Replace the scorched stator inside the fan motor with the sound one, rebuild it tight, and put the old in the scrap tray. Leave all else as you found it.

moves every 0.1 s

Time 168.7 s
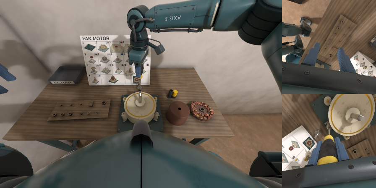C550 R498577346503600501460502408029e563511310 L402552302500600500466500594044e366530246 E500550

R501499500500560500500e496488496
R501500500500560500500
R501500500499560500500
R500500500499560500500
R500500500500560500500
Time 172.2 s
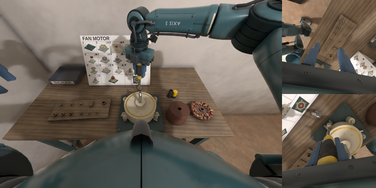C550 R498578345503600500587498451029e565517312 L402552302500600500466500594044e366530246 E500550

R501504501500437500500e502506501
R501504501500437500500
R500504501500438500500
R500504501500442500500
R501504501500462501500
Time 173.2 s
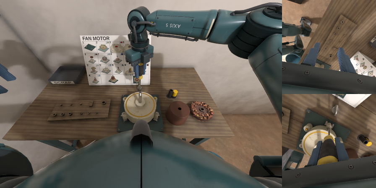C550 R498577345503600500576498565029e566521312 L402552302500600500466500594044e366530246 E500550

R500503501
R500496501
R500489501
R500481501
R500480499500501500500
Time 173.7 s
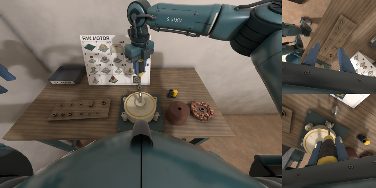C550 R498572345502600500576498565029e566519312 L402552302500600500466500594044e366530246 E500550

R498480496499510500500
R496482493499521500500
R496488492499531500500e498487497
R496494492499536500500
R496498493499538500500
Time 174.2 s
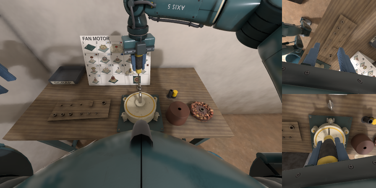C550 R496566342502600499597498523029e565514310 L402552302500600500466500594044e366530246 E500550

R495500492499539500500
R495500491499539500500
R495500490498539500500
R495500491498539500500
R495500492499539500500e499490496
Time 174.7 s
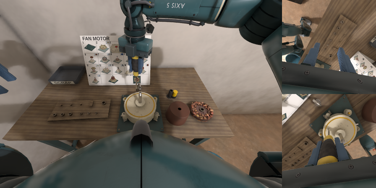C550 R494566337501600497589498454029e564511310 L402552302500600500466500594044e366530246 E500550

R495500491499539500500
R495500491499539500500
R495500491499539500500
R495500491499539500500
R496500491499539500500
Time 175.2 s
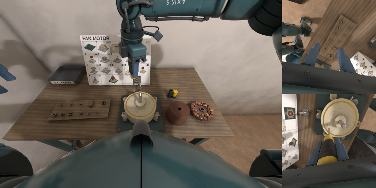C550 R492566333499600498545499411029e564506308 L402552302500600500466500594044e366530246 E500550

R495500491499539500500
R495499491499539500500e497487494
R495500492499539500500e496486494
R495500492499539500500e496487494
R495500491499539500500e495487494
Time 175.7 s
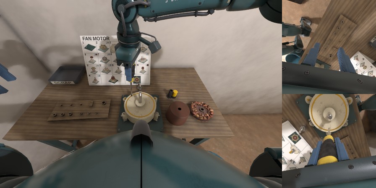C550 R489567329498600500476499403029e562500305 L402552302500600500466500594044e366530246 E500550

R496500491499538500500e494487493
R495499491499538500500e494486492
R495500491499539500500
R495500491499539500500
R496500492499539500500
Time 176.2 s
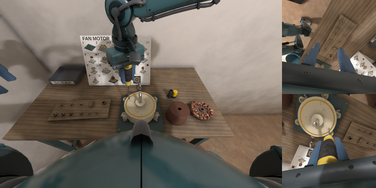C550 R487567324498600502415499447029e559493301 L402552302500600500466500594044e366530246 E500550

R496500492498539499500
R495500491498539499500
R495500491499539500500
R496500491499539500500e487484486
R496500491499539499500
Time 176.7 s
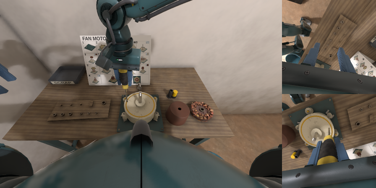C550 R485567319500600502401499515029e553486296 L402552302500600500466500594044e366530246 E500550

R495499491499539499500
R495500491499538500500
R496500491499538500500
R496500491499539499500
R495500491499539499500
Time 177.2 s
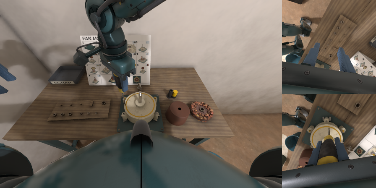C550 R483567315502600502435500576029e545479288 L402552302500600500466500594044e366530246 E500550

R495501492499539500500
R496501492498539500500
R497504493498537500500
R496516494499529500500
R497526494500519500500
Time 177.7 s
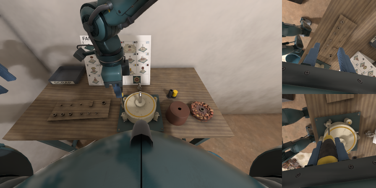C550 R481572311503600500490500600029e537476281 L402552302500600500466500594044e366530246 E500550

R498520495500510500500
R500507498
hold
hold
hold
hold
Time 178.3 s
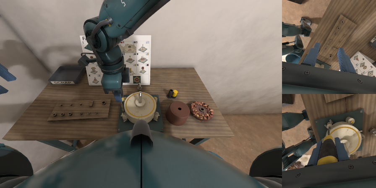C550 R481576310502600501496500600029e534477281 L402552302500600500466500594044e366530246 E500550

R498505501499500499500
R498509502
R498509502
R499506501
R500504500
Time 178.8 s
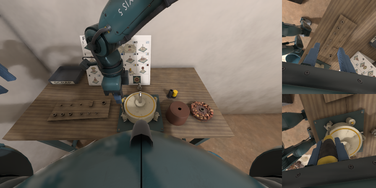C550 R480579311504600500496500600029e532479283 L402552302500600500466500594044e366530246 E500550

R500504499500496500500
R500504499500476500500e511508515
R500504500499453501500e520515526
R500504501498441501500e522518528
R500504501499439501500e519519524
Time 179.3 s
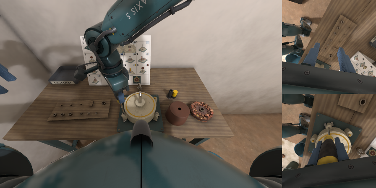C550 R479579311504600500436502577029e538483290 L402552302500600500466500594044e365530246 E500550

R500504500499438501500e516519521
R500504500499438501500e515519520
R500504500499438501500
R500504500499442501500
R500504500500463500500
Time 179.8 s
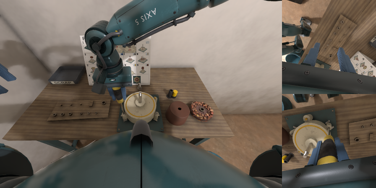C550 R479579311504600500401504490029e545492299 L402552302500600500466500594044e366530246 E500550

R500504500500485500500
hold
hold
R500504500500478500500
R500503500499456501500
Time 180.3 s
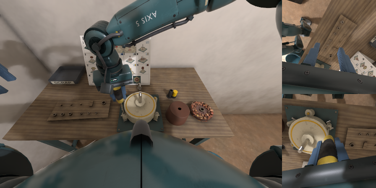C550 R479579311504600501409504458029e546494301 L402552302500600500466500594044e366530246 E500550

R500503500499446501500
R500504500499445501500
R500504499500444501500e505515509
R500504500499444501500e505514508
R500504500499444500500
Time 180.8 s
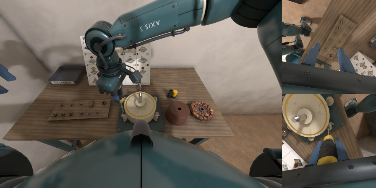C550 R479579311504600500485501401029e550502306 L402552302500600500466500594044e366530246 E500550

R500504500499445500500
R501504499500445501500
R501504500499444501500
R501504500499444501500
R501504500499445500500e502511504
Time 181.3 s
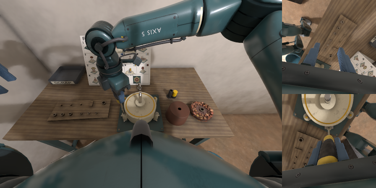C550 R479579311503600500574498433029e552510309 L402552302500600500466500594044e366530246 E500550

R501504499500445500500
R501504500500444500500
R501504500499444500500
R501504501499444500500
R501503500499444500500
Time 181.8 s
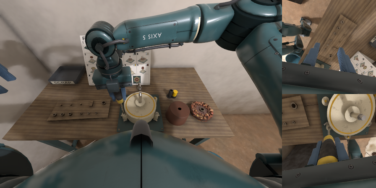C550 R479579310503600501597497526029e553515311 L402552302500600500466500594044e366530246 E500550

R501503500499448501500e502507502
R501503500500467500500
R500504500500487500500
hold
hold
R500499499
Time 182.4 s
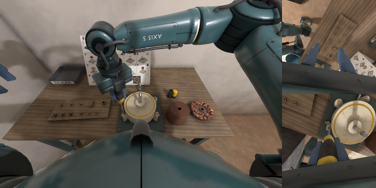C550 R479579310503600501579497561029e553517312 L402552302500600500466500594044e366530246 E500550

R500496499500504501500
R500495499500524501500
R499496499500546500500
R499499500501557499500
R499500500501559499500
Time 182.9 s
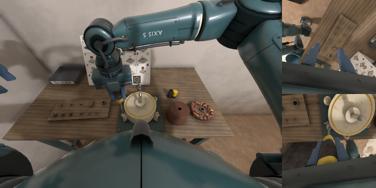C550 R479577310503600501598497521029e553513311 L402552302500600500466500594044e366530246 E500550

R500500500501560500500
R500499500500560500500
R499500501500560500500e496485494
R499500501500560500500
R500500501501560499500
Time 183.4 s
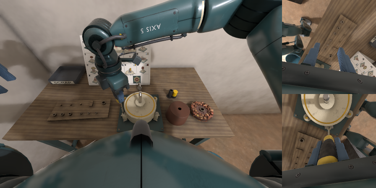C550 R478577310504600501556498417029e551507308 L402552302500600500466500594044e366530246 E500550

R500500501501560499500
R500500501500560500500
R500499500500560500500
R501499501501560499500e495482490
R501500500501560499500
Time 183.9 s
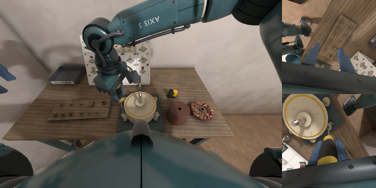C550 R479577311504600500454502411029e549499304 L402552302500600500466500594044e366530246 E500550

R501500500500560500500
R501500500500560500500
R501500501500560499500e491481486
R500500500501560499500
R500499500501560500500
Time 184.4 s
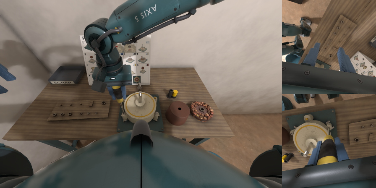C550 R479578311504600500400504500029e545490298 L402552302500600500466500594044e366530246 E500550

R501500499500560500500
R501500500500560500500
R500500500500556499500
R500501500500536500500
R500503500
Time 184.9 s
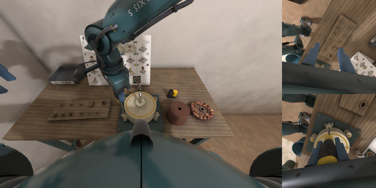C550 R480578311503600500440502580029e540483290 L402552302500600500466500594044e366530246 E500550

R501505500500502500500
R500506500500496499500
R500506500500475499500
R500506500500453500500
R501506501500442501500
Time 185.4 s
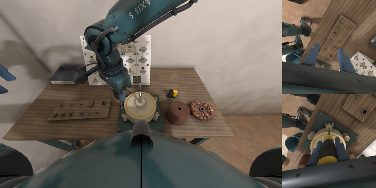C550 R479578311503600500420503560029e541486293 L402552302501600500466500594044e366530246 E500550

R500506501499439501500
R500506501500438500500
R499503499499438500500
R499503499499439501500e508518514
R499503499499439501500
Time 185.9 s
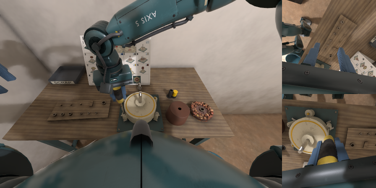C550 R479579311504600500409504458029e546495301 L402552302500600500466500594044e366530246 E500550

R500503499499439501500
R500503499499439501500
R500503499499439500500
R500503499499438500500e504516508
R500503499498438500500
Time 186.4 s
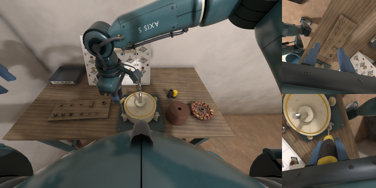C550 R478579311504600501494502400029e549503306 L402552302500600500466500594044e366530246 E500550

R500503499498439500500
R500503499499439500500
R501503499499439501500e505513506
R501503499499439501500
R501503499498439501500
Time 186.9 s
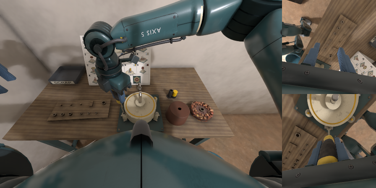C550 R478579310504600502579498439029e552510309 L402552302500600500466500594044e366530246 E500550

R500503499499438500500
R500503500499438500500
R500503500499439500500e503513504
R501503500498443501500
R500503500499463501500
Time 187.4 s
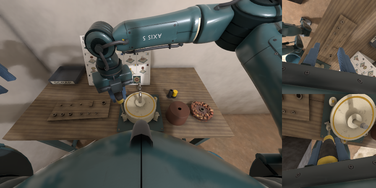C550 R479579310503600502587496550029e553516312 L402552302500600500466500594044e366530246 E500550

R500503500499485501500
hold
hold
R500499500499499500500
R500496500499503500500
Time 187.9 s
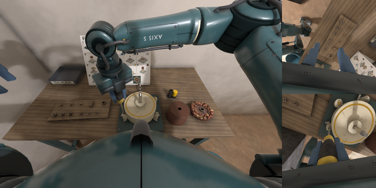C550 R479578310503600501580497560029e553517312 L402552302500600500466500594044e366530246 E500550

R499495500499524500500
R499497500500546500500
R500499500501557500500e498486496
R500500500501559500500
R500500501500560500500
